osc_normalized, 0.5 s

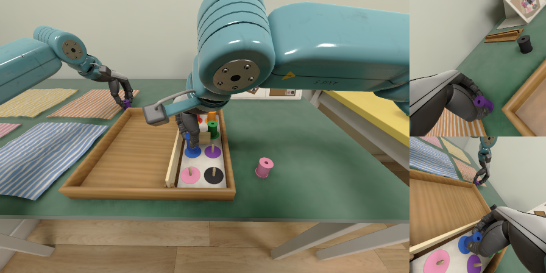R 542 35 850, 0 0 -100, 88 47 -1, 20, tips 16 29 125, 22 62 125, 4 65 125. L 781 303 817, 0 0 -100, -99 14 0, 24, tips 16 -26 125, 21 -65 125, 4 -64 126. Base. Head 0 42. Camera 303 0 1068, 74 0 -67, 0 -100 0

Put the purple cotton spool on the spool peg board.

[0.000, 0.000, -0.085, 0.001, 0.002, -0.068, 0.89, -0.007, 0.000, 0.000, 0.000, 0.000, 0.000, 0.000, 0.000, 0.000, 0.000, 0.000, 0.000, 0.000, 0.000, 0.000, 0.86, 0.000, -0.049, -0.007, -0.005, -0.004, -0.005, -0.001, 0.027, -0.003, 0.000, 0.000, 0.000, 0.000, 0.000]
